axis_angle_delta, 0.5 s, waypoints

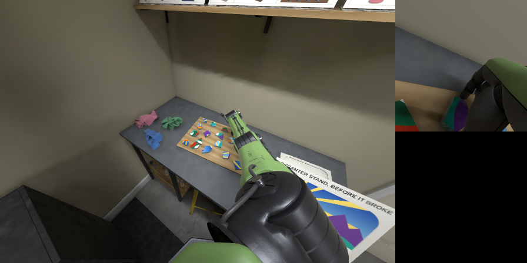R 450 -705 28, -1 0 -100, -9 -100 0, 40, tips 15 9 124, 16 84 125, 6 43 75, -10 40 67. Base. Head -40 45. Camera 125 -72 711, 54 -44 -72, -64 -77 0

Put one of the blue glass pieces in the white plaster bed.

position: 0.0 0.0 0.0; gripper: 1.5; thumb: 0.0 1.4 -0.1; index: 0.0 -1.6 -0.1; middle: 0.0 0.0 -0.3; ring: 0.0 0.0 -0.3
base: 0.0 0.0 0.0
head: 0.2 0.0
